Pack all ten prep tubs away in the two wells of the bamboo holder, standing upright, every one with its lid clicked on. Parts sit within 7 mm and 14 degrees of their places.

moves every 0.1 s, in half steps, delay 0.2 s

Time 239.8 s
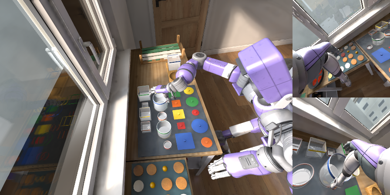C551 R497698406485599508412483545096t515476617i521617617m504617619r488618615e570662453 L555644281500600500600500505096t515512623i521394624m504394625r487393622e610642231

R500530498
R500522500
R500512500
R500504500
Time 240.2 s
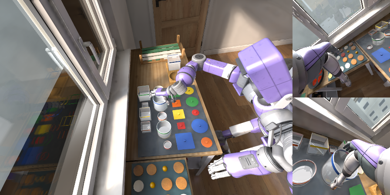C551 R497705406485599508412483545096t515476617i521617617m504617619r488618615e570665453 L555644281500600500600500505096t515512623i521394624m504394625r487393622e610642231

hold
hold
Rt492501501m500497503r499497502
Rt493508504m500493502r499493503
Rt494513505m500492502r499493503
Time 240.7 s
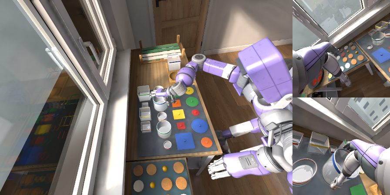C551 R497705406485599508412483545096t515476617i521617617m504617619r488618615e570665453 L555644281500600500600500505096t515512623i521394624m504394625r487393622e610642231

Rt497511503m500492501r499492503
Rt497507502m500494502r500492502
Rt496502499m500493501r500492502
Rt495501499r500492502
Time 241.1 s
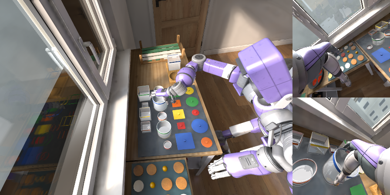C551 R497705406485599508412483545096t507487621i521617617m504609621r486609619e570665453 L555644281500600500600500505096t515512623i521394624m504394625r487393622e610642231

Rt496503500r500492502
Rt500505501r501492502
R500502500500500500500t502505502
hold
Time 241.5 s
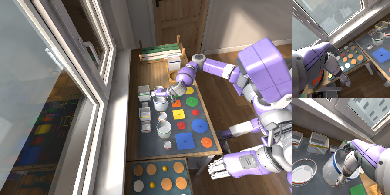C551 R497705406485599508412483545096t503485620i521617617m504606621r486605619e570665453 L555644281500600500600500505096t515512623i521394624m504394625r487393622e610642231

hold
R500498500
R500492500
R500484500
